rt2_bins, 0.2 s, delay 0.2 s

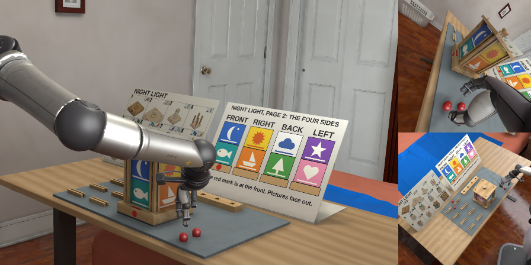R 280 -503 65, 0 1 -100, 88 47 1, 43, tips 13 12 104, 20 67 105, 5 66 106, -8 33 55. Base. Camera -929 -908 526, 94 29 -20, 30 -95 4

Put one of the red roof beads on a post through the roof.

0 128 128 128 128 128 128 120 128 128 128 128 128 128 128 128 128 128 128 128 128 128 128
